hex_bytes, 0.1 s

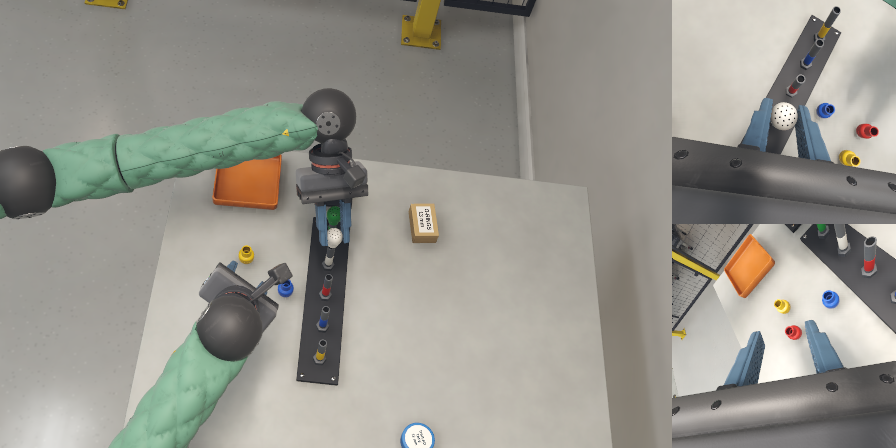R -18 1218 632, 7 69 72, 83 36 -42, 46. L 125 1236 730, 13 80 -58, -98 -1 -22, 27. Camera 1350, 9 85 52, 99 -10 0

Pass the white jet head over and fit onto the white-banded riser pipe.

7D87DD84978C7B674494D7FB7FD802800800800FFC
